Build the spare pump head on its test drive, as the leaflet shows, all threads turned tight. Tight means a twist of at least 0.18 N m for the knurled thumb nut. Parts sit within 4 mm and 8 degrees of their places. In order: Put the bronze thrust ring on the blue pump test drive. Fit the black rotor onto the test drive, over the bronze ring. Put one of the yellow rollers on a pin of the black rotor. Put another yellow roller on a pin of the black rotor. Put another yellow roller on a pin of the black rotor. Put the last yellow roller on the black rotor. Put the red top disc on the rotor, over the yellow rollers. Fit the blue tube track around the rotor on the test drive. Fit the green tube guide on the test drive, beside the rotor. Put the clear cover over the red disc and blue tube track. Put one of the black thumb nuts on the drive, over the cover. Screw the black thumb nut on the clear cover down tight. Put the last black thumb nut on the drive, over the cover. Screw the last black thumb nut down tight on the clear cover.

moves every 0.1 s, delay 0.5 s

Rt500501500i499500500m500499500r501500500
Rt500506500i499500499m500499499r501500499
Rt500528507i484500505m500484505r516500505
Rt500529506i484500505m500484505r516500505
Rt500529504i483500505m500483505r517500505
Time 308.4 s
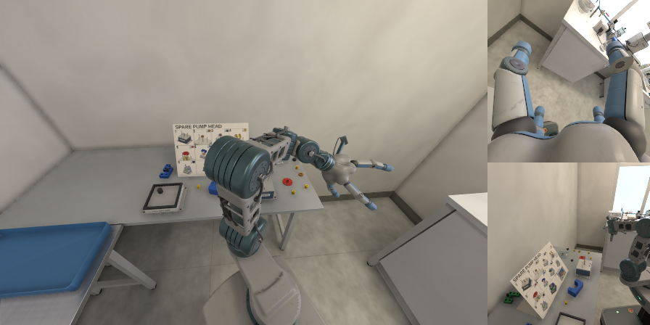C541 R601607345586552495491507401160t500407658i593500658m500593658r407500658e498552306 E472541

Rt500530500i483500503m500483503r517500503
Rt500529498i483500503m500483503r517500503
Rt500529495i483500502m500483502r517500502
Rt500521494i483500501m500483501r517500501
Ri483500500m500483500r517500500
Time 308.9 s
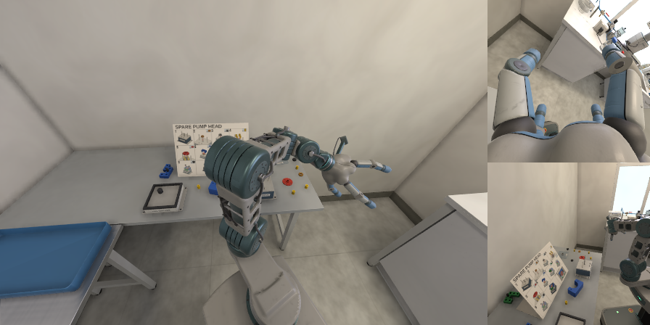C541 R601607345586552495491507401129t500433664i580500661m500580661r420500661e498552306 E472541

Ri483500499m500483499r517500499
Ri483500499m500483499r517500499
Ri483500498m500483498r517500498
Ri486500497m500486497r514500497
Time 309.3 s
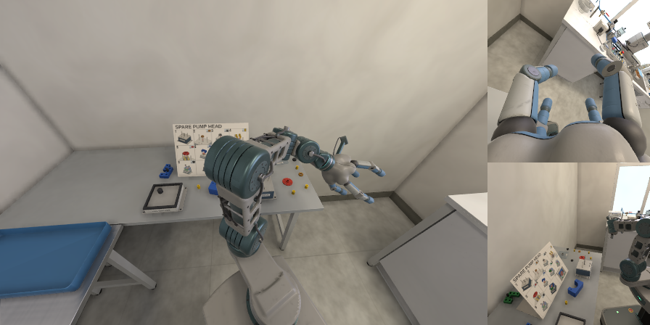C541 R601607345586552495491507401075t500468661i562500665m500562665r438500665e498552306 E472541

R499502502501499501500
R498505506502497503500i494500497m500494497r506500497
R496510512504493507500i494500497m500494497r506500497
R494516520507488510500i495500497m500495497r505500497
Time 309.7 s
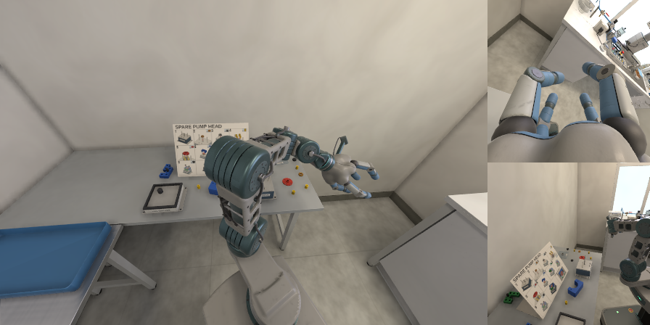C541 R601607345586552495491507401047t500476657i542500664m500542664r458500664e498552306 E472541

R490523528510483513500i495500497m500495497r505500497
R487530536512479516500
R485534542513476515500
R484537545512475513500e514497520
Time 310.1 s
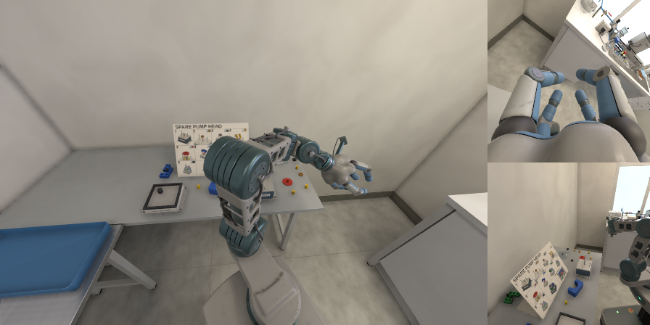C541 R600609347584554499494508401035t500476657i530500661m500530661r470500661e497552305 E472541

R483537547510476511500e528494525
R482538547507478508500
R483538547504479505500
R484538548501481503500
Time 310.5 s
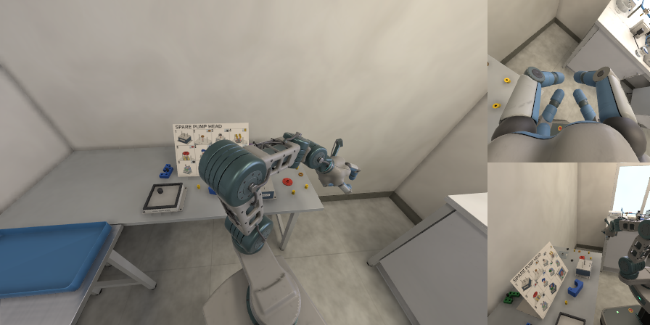C541 R596620361568568528516524404030t500476657i525500658m500525658r475500658e496554305 E472541

R484536545498484501500
R485532540496486500500
R487526533495488499500
R490521526496491499500
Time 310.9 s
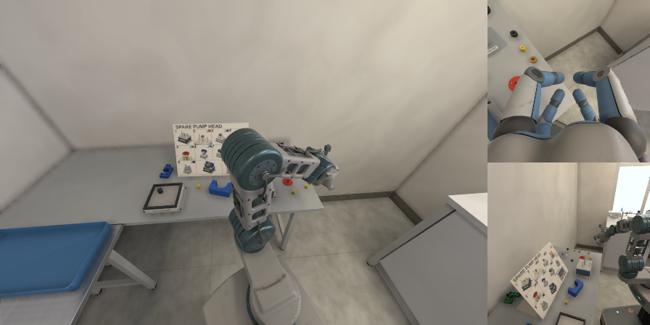C541 R587639384542571557544539419030t500476657i525500658m500525657r475500658e510552315 E472541

R493516519497494499500
R496510512498496500500
R498504506499498500500
R499501502
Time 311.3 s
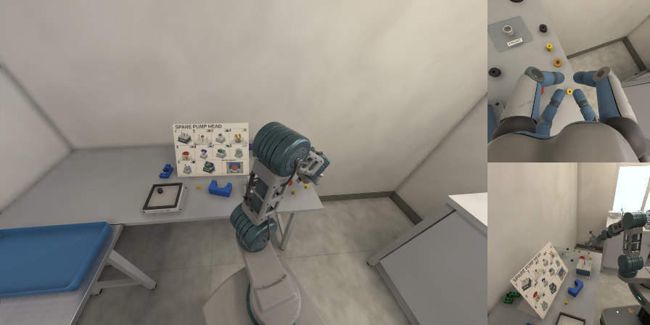C541 R581651400530574561558536427030t500476657i525500658m500525657r475500657e524555326 E472541

hold
R500500500
hold
hold
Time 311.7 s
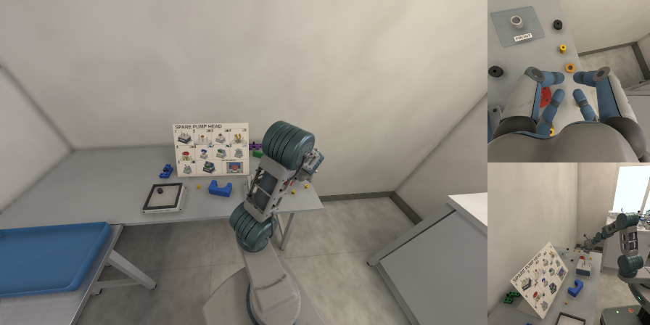C541 R578657407525576559564532431030t500476657i525500658m500525657r475500657e527557331 E472541

hold
R501501503497500501500i499500500m500499500r501500500
R503501506493500503500
R506502511487500506500
R509503515481500508500
R511504521475500510500
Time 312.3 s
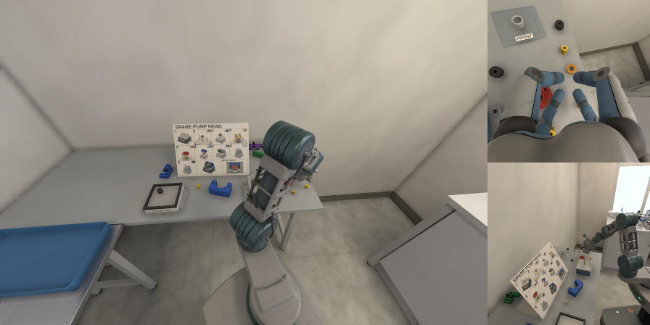C541 R578657407525576559565532431030t500476657i525500658m500525657r475500657e527557331 E472541

R512505524472500512500
R512507523473501512500
R510508519477501510500
R505513512485500507500
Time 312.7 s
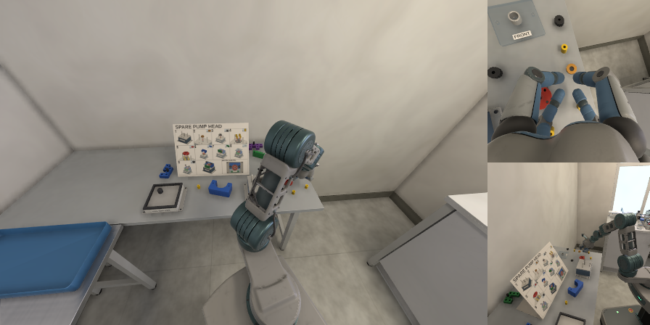C541 R580658411520585548563526427029t500476657i524500657m500524657r476500657e531560337 E472541

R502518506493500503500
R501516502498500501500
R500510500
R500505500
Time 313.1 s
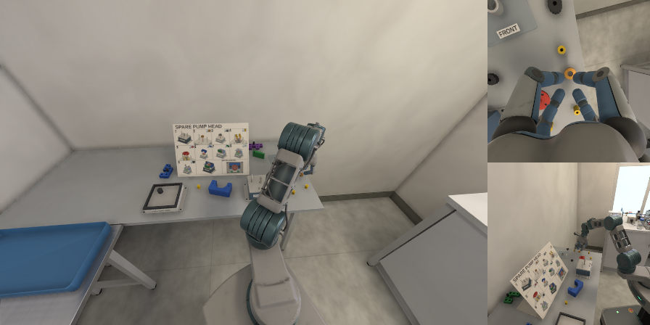C541 R585662420503600507559504420029t500476657i524500657m500524657r476500657e546574357 E472541

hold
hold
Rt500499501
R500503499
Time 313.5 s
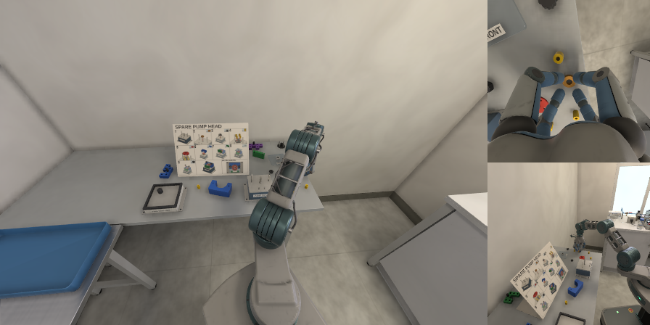C541 R586668421500600500559500420029t500476657i524500657m500524657r476500657e550581362 E472541

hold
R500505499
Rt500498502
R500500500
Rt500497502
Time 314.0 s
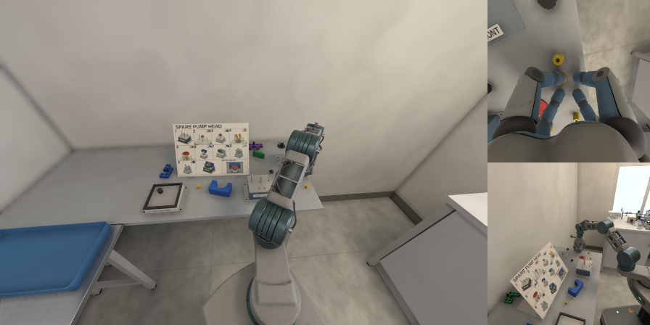C541 R585669421500600501560501420028t500477657i524500657m500524657r476500657e550581362 E472541

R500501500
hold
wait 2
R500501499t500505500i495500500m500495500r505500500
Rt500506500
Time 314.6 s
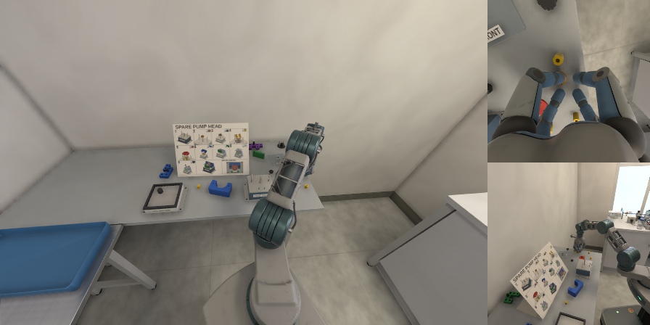C541 R585668421499600501559501420028t500477658i524500657m500524657r476500657e550581362 E472541

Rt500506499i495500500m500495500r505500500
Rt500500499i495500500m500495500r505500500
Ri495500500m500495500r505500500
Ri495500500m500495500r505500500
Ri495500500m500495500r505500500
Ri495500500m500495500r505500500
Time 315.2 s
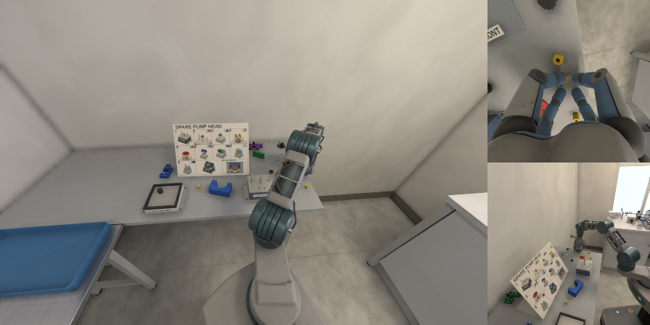C541 R585668421500600501559501420019t500482658i520500658m500519658r481500658e550581362 E472541

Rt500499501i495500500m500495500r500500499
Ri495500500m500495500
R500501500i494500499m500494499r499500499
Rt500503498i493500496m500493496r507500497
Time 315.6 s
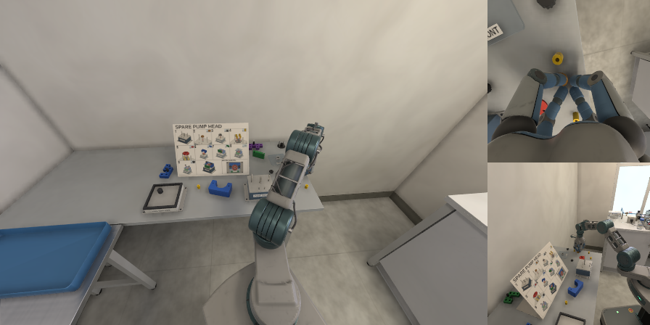C541 R586668421500600501559501420015t500480657i514500658m500514658r485500658e550581362 E472541

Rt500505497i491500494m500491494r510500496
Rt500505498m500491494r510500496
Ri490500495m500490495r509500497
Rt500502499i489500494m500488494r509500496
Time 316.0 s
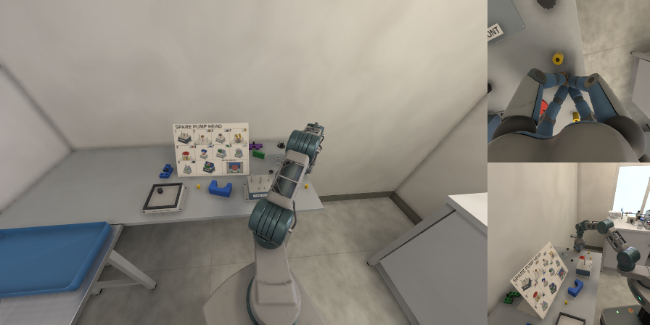C541 R586668421500600501560501420012t500480657i511500659m500511659r486500657e550581362 E472541

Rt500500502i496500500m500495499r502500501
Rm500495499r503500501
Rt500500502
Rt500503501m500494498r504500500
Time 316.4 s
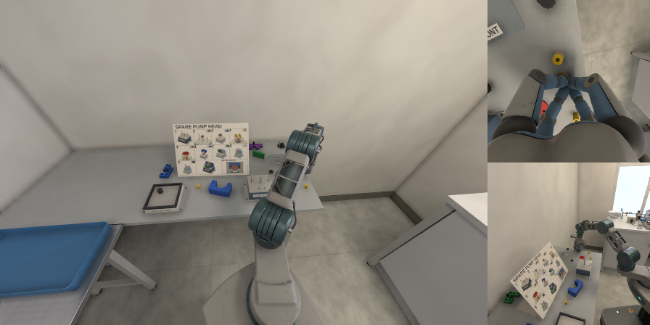C541 R585669421500600501560501420007t500485655i510500657m500511658r490500656e550581362 E472541

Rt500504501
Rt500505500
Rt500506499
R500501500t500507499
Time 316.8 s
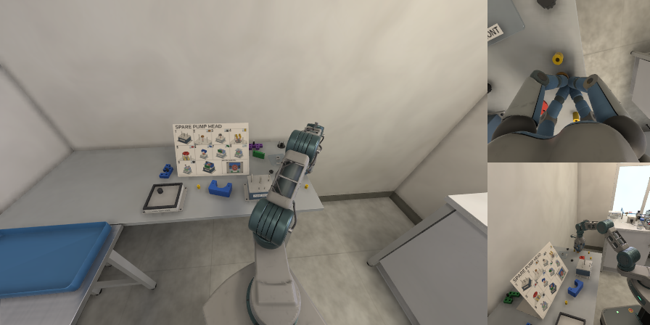C541 R586668421500600501560501420009t500484657i510500659m500512659r491500658e550581362 E472541

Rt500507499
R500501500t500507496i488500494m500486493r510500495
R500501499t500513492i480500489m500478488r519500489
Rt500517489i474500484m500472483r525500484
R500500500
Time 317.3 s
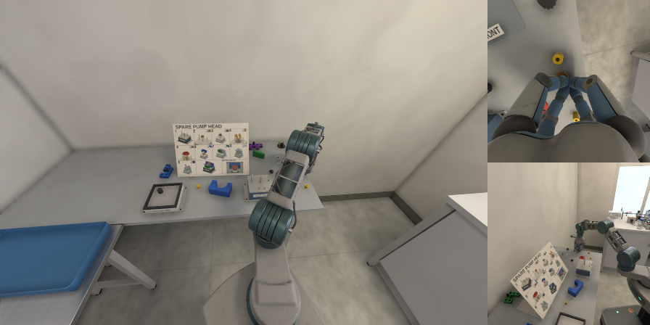C541 R586668421500600501560501420006t500488659i510500659m500512660r491500659e550581362 E472541

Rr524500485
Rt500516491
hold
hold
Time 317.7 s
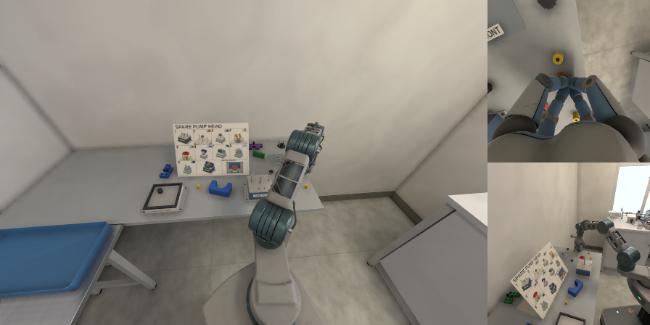C541 R585668421500600501559501420003t500489658i508500659m500511660r492500658e550580362 E472541

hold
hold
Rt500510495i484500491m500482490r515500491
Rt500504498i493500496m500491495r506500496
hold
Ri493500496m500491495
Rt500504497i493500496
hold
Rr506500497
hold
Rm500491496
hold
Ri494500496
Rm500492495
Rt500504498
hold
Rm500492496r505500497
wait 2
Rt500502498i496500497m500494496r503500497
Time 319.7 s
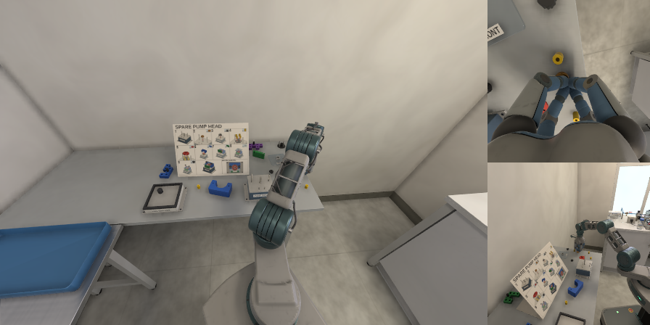C541 R585668421500600500559501420006t500487658i510500658m500512659r491500658e550581362 E472541

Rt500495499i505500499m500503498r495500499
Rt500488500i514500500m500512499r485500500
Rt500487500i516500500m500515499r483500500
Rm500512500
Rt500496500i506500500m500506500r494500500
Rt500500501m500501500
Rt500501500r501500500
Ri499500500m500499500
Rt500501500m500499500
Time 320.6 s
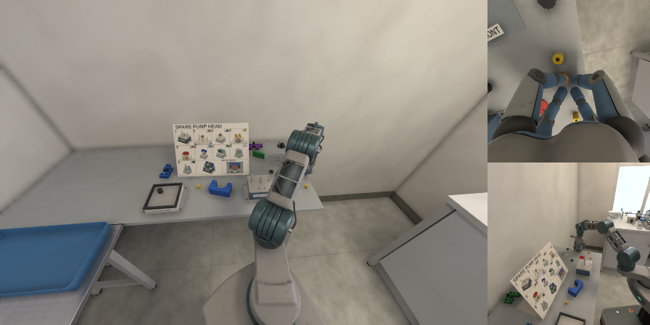C541 R585668421500600500559501420028t500476657i522500658m500523658r478500657e550581362 E472541

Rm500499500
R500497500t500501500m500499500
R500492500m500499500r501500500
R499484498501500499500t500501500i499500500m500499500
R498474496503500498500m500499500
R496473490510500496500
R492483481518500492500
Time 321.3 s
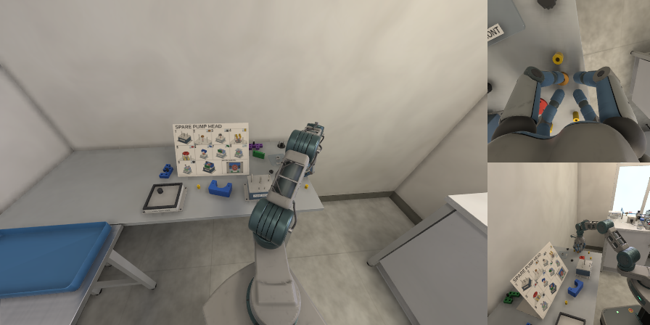C541 R585668421500600500559501420031t500475658i525500657m500525658r475500657e550580362 E472541

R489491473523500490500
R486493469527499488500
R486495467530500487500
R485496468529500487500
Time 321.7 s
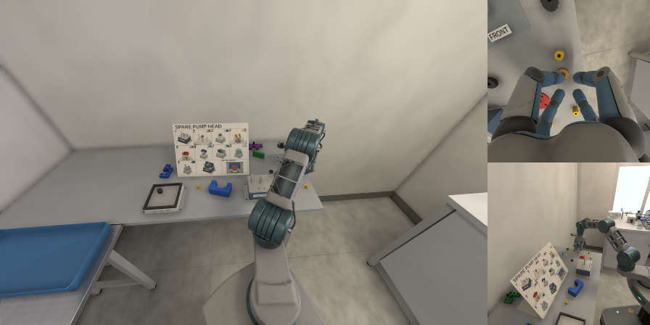C541 R585660420502600505559503420029t500476658i524500657m500524657r476500657e546573356 E472541

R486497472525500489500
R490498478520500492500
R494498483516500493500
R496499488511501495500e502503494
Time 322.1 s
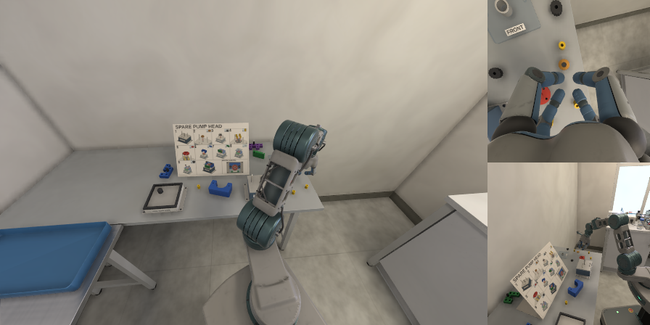C541 R581655410517590540562522425029t500476658i524500657m500524657r476500657e529558333 E472541

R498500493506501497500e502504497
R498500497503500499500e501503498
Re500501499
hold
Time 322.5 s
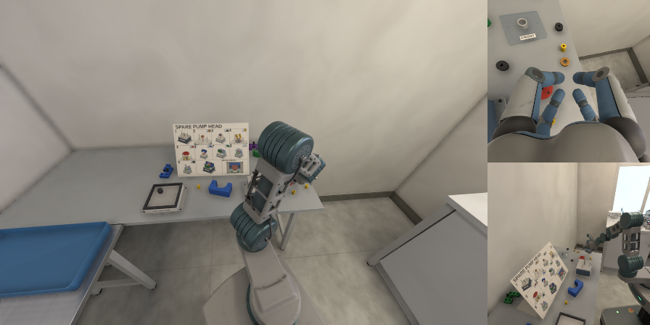C541 R576653399529567568567537435029t500476658i524500657m500524657r476500657e524555323 E472541

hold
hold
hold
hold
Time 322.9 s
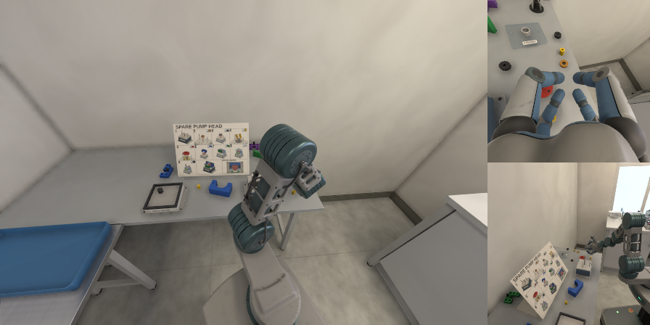C541 R575652397533559574568540438029t500476658i524500657m500524657r476500657e524556322 E472541

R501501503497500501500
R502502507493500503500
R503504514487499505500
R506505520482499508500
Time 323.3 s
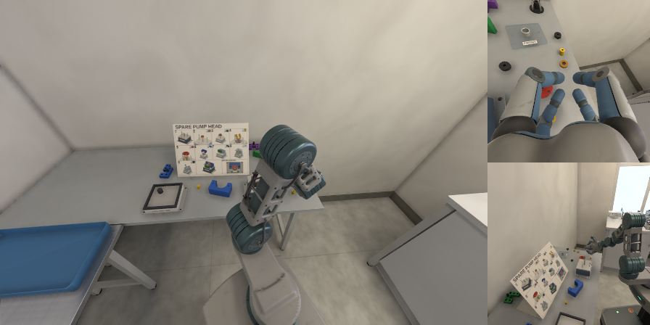C541 R575652397532559574568540438029t500476658i524500657m500524657r476500657e524556322 E472541

R508506528475500510500
R510507533470500512500
R509508536468500513500
R510509535469499513500
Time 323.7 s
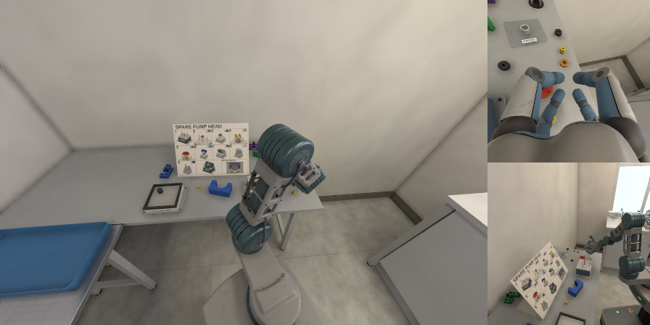C541 R576654400529568567567536435029t500476658i524500657m500524657r476500657e523556324 E472541

R508510531473499512500
R505511525478499509500
R502515516487499506500
R500518508494499503500
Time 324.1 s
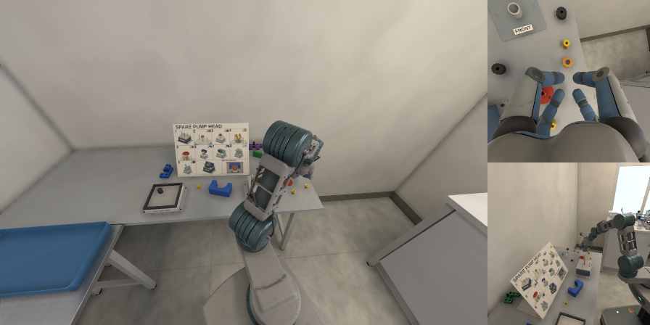C541 R580658412515593533562518424029t500476658i524500657m500524657r476500657e532562340 E472541

R500515502
R500509501
R500504500
R500501500
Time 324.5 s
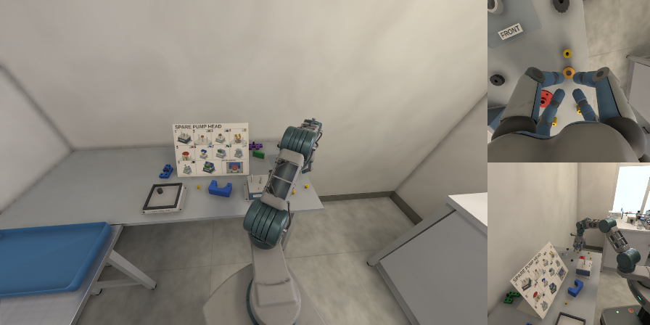C541 R581664422500600501561501421029t500476658i524500657m500524657r476500657e546578361 E472541

hold
hold
hold
R500501500
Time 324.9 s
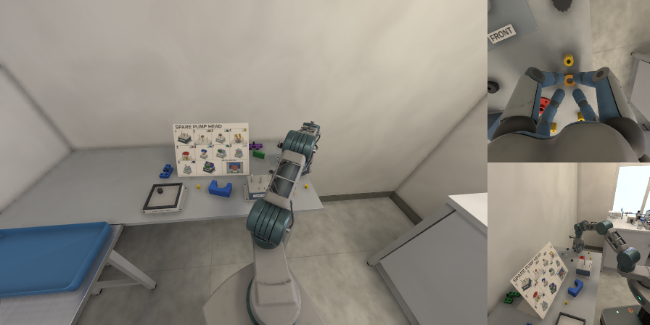C541 R582668422500600499562500421029t500476658i524500657m500524657r476500657e547581363 E472541

hold
R500502500
R500502500
R500503500
hold
R500502500
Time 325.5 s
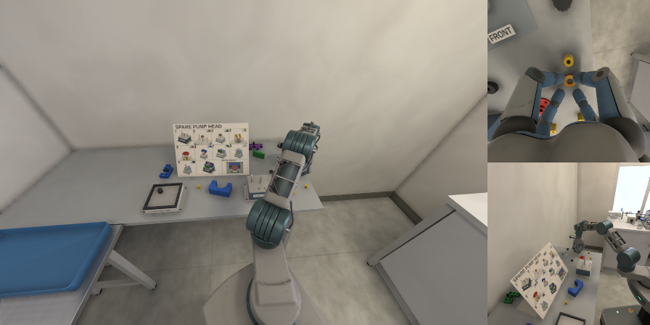C541 R582669422500600500562500421029t500476658i524500657m500524657r476500657e547581363 E472541

R500502500
R500503500
R500503499
R500502499
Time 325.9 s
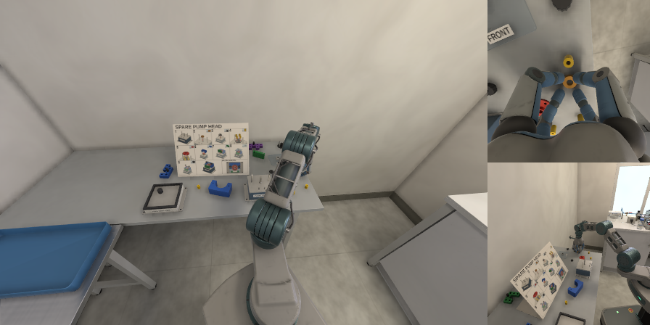C541 R582670422500600500562500421029t500476658i524500657m500524657r476500657e547582363 E472541

R500500500
hold
hold
hold
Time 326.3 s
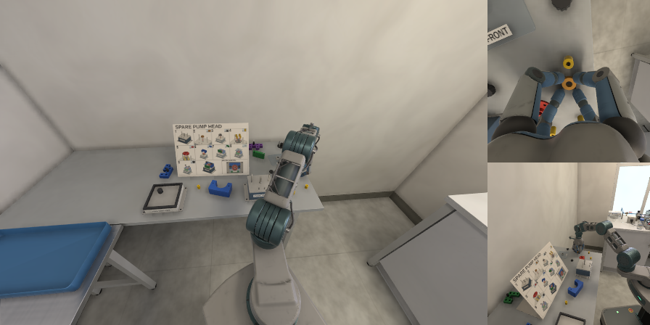C541 R582670423500600500562500421029t500476658i524500657m500524657r476500657e548582363 E472541

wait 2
Rt500505500i495500500m500495500r504500500
hold
Rt500505500i495500500m500495500r504500500
Rt500501500i499500500m500499500r504500501
Rt500500499r504500500
Rt500504498i494500497m500494497r504500498
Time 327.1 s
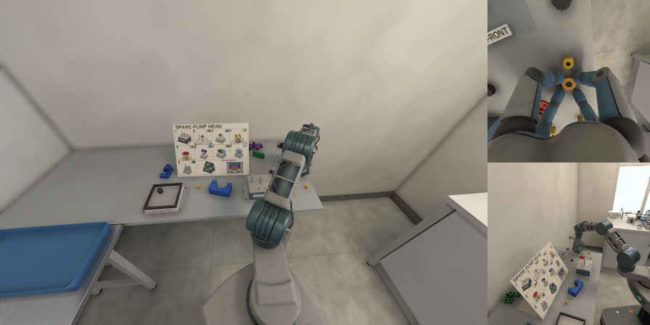C541 R582670423500600500562500421028t500476658i524500657m500524657r476500657e548582363 E472541

Rt500507497i490500496m500490496r506500496
hold
Rr506500497
R499500500
R499499500
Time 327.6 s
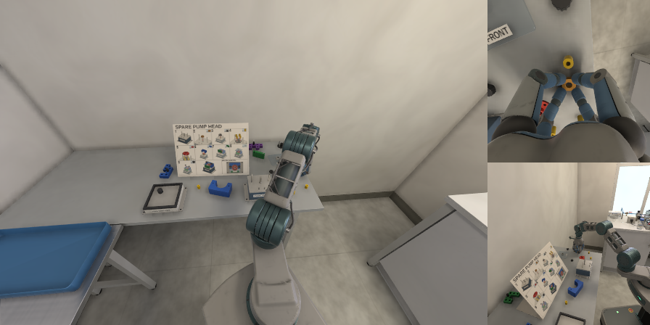C541 R582670423500600500562500421020t500481657i520500658m500520657r481500657e548582363 E472541

R500499500
hold
R500501500t500503499i496500498m500495498r504500499
Ri496500498m500496498r504500498
Rt500503499i495500498m500495498r505500498
Ri494500497m500494497r506500497
Rt500504498i493500496m500492496r507500496
